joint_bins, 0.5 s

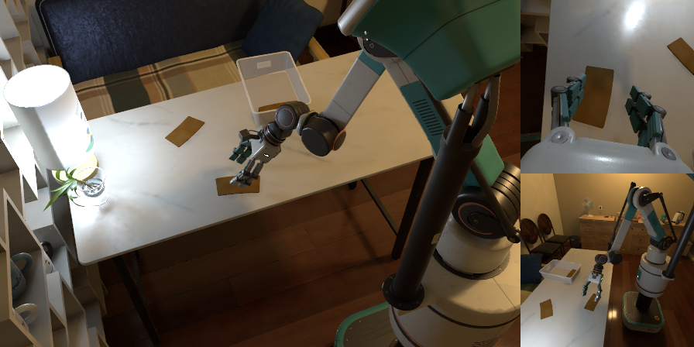R joints -30 44 160 28 64 129, 523 411 795, 17 59 -79, 96 -27 0, 83. Torso joints 52. Camera -417 652 1926, 61 -20 -77, -34 -94 -3

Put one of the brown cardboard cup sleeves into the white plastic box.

123 127 132 126 125 133 176 128
